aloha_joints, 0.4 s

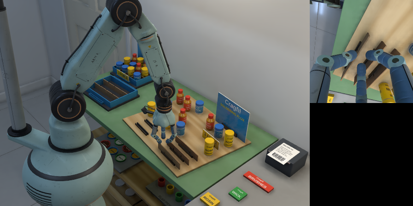R joints 44 28 132 10 18 -23, 257 -248 85, 0 0 -100, 87 -49 0, 20, tips 0 -18 147, 15 9 147, -16 9 147. Torso joints 323. Base. Camera -823 -794 1064, 73 40 -55, 48 -88 0
[0.760, 0.481, 2.311, 0.170, 0.306, -0.405, 0.14, 0.000, -0.018, 0.147, 0.015, 0.009, 0.147, -0.016, 0.009, 0.147, 0.323, 0.000, 0.000, 0.000]

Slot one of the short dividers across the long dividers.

[0.799, 0.509, 2.300, 0.177, 0.281, -0.448, 0.14, 0.000, -0.019, 0.147, 0.015, 0.009, 0.147, -0.016, 0.009, 0.147, 0.323, 0.000, 0.000, 0.000]
